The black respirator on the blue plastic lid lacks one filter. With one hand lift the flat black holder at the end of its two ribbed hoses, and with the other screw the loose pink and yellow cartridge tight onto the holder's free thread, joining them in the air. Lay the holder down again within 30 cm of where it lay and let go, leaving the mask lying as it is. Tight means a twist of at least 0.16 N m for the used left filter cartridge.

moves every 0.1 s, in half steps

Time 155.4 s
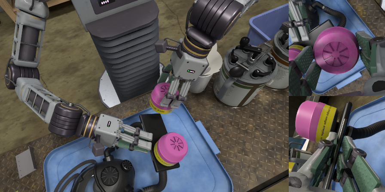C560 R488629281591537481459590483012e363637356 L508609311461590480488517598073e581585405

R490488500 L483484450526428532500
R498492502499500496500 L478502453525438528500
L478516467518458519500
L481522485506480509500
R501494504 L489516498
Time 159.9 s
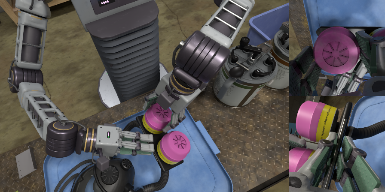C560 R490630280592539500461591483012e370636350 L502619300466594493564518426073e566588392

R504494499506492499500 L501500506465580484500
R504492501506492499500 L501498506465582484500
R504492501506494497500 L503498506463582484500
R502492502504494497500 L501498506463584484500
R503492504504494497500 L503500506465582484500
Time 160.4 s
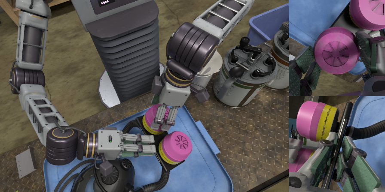C560 R491630279591541507461591484012e373635348 L501619300471594482489478403073e569588394

R503492504504492497500 L501500506465580484500
R505494503 L503502506467578485500
L503502504469578485500
R503492506502496498500 L503500504469576483500
L501500504469576483500
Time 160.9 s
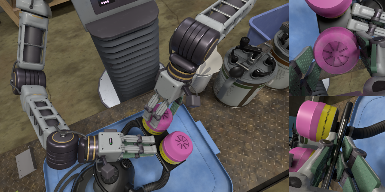C560 R491630279591540510461591485012e375634347 L502619300468591473433458439073e574590398

R501492506500496498500 L501500504469574483500
L500502502469572485500
L500500502478552488500
L500500502486532492500
L500500502491522494500
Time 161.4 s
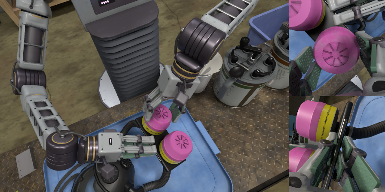C560 R491630279591540511462591484012e375634347 L502619301462588471410458491073e576593401

L500500502491518494500
L500500500491518494500
L500500500491520494500
L500498500489524494500
L500498502486530492500
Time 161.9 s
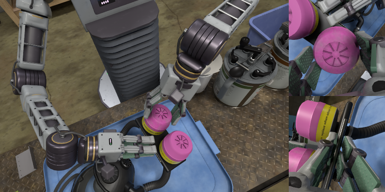C560 R491630279591540511462591484012e375634347 L502619301459586471409462516073e577593401

L500498502486530492500
L500498502489524494500
L500498500491516495500
L498498500493512497500
L498498500495508497500
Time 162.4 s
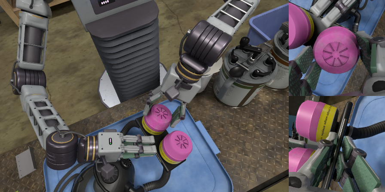C560 R491630279591540511462591483012e375634347 L502619301457585471412467534073e577594402

L498498502495508497500
L498498502495508497500
L498498502495506497500
L498498500496506499500
L500498500498506498500
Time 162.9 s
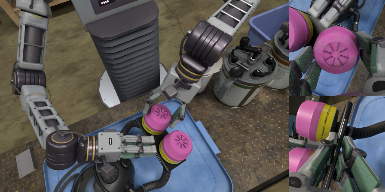C560 R491630279591540511462591483012e375634347 L502619301456585471414469540073e577595402

L498498500498506498500
L498498502495506497500
L498498502495506497500
L498498502498506498500
hold
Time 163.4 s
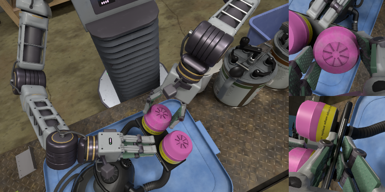C560 R491630279591540511462591483012e375634347 L502619301456585472415471545073e577595402

hold
L498498500498500498515
hold
hold
hold
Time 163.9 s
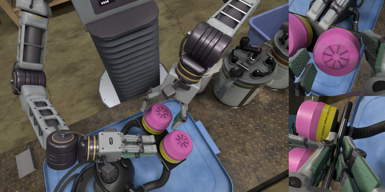C560 R492630279590541511461591484012e375634346 L502620300456585471415472545088e577595402

L501494504
L507480507
L518462511
L531444525
R503494506 L539436540
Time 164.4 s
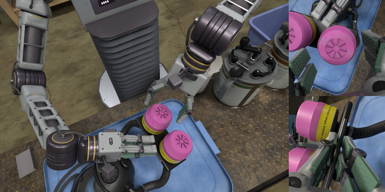C560 R492630279591541512461591484012e375634346 L506612304456585471415472545088e579592404

R510498508498502502500 L542440556
R521502515493502507500 L542452568
R530504519486504515500 L540466576
R534506520481506522500 L539476583
R534508518478506526500 L538484587
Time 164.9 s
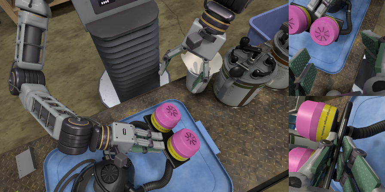C560 R498633282583555502447581476012e376631344 L517602322457585470415472545088e590590417

R532508519479506528500 L536488587
R527508518479506528500 L533490586
R525506516479504528500 L533490586
R525508514481504530500 L533490584
R523508514481504530500 L530492578
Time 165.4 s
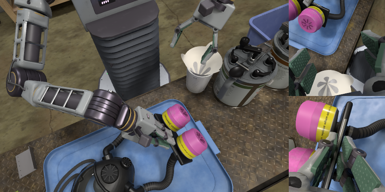C560 R506636286564575486425557465012e382625338 L526600344457585470415472545088e599590438

R523510514481504532500 L523492561
R522510512481504532500 L514494542
R522512512481504532500 L506496523
R520514513481502532500
R521516515484502533500
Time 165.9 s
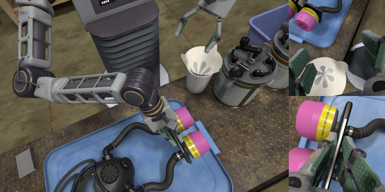C560 R513641290538587470412525460012e395619334 L529599351456585471415472545088e602589448

R520520513485502533500
R523528514485502533500
R521534515487502529500
R516532511491502518500
R510526508
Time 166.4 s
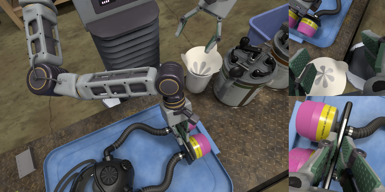C560 R519651293516590461408499461012e411615333 L529599351456585471415472545088e602589447

R503520506
R499514504
R498510502
R498506502
R498502502
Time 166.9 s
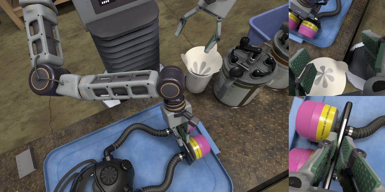C560 R519654293516591461408500461012e411617334 L529599351456585471415472545088e602589447

hold
hold
R498494502
hold
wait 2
R496494501500500500533
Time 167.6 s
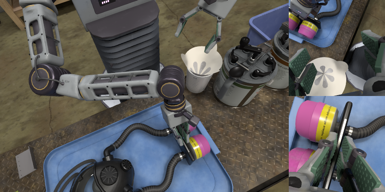C560 R519654293516591461408500461012e411617334 L529599351456585471415472545088e602589447

R498498500
R498498500
hold
hold
R496488503
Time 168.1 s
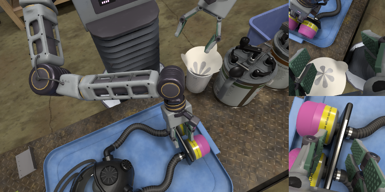C560 R519654293516591461408500461045e412617334 L529599351456585471415472545088e602589447

R493476507
R492454512
R489436516
R485424517
R481422520
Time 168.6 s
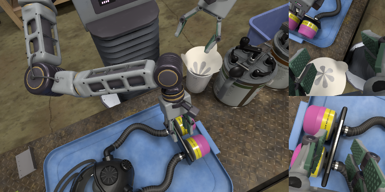C560 R517642296517591461408500461045e410613332 L529599351456585471415472545088e602589447

R479426520
R477432518
R478446516
R484458513
R489476508
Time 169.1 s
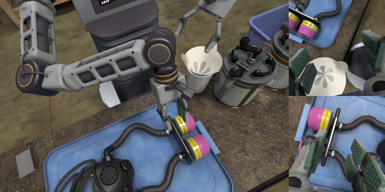C560 R512627301517591461408500460045e408608330 L529599351456585471415472545088e602589447

hold
R496496501
hold
hold
hold
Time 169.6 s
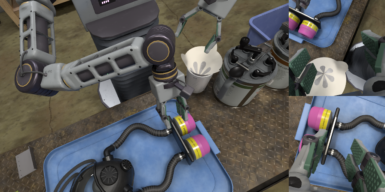C560 R512626301516591461408500461045e408607329 L529599351456585471415472545088e602589447

hold
hold
hold
hold
hold
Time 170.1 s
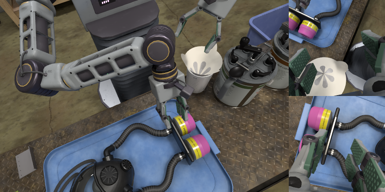C560 R512626301516591461408500461045e408607329 L529599351456585471415472545088e602589447

done
